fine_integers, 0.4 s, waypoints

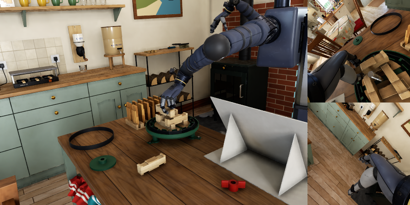R 530 -302 489, 0 0 -100, 100 0 0, 96, tips 15 -12 123, 21 106 124, 4 106 125, -13 107 122, -28 104 102. L 397 485 159, 5 0 -100, -26 -96 -1, 20, tips 15 -29 124, 23 -64 126, 6 -64 125, -10 -43 55, -22 -41 51. Base. Camera -306 1357 560, 64 -70 -30, -75 -66 -7
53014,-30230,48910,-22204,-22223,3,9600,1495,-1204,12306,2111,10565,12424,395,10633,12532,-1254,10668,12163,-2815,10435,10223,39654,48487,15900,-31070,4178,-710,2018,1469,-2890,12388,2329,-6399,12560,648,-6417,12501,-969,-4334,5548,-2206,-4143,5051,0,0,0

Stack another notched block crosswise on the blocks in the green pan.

53067,-30247,48896,-22205,-22222,2,9600,1492,-1200,12307,2113,10562,12425,393,10631,12533,-1256,10666,12164,-2816,10434,10224,39674,48507,14319,-30897,4255,-175,595,1823,-5527,11458,2124,-4877,12052,547,-5223,12005,-982,-4267,5564,-2177,-4144,5044,2,0,-3
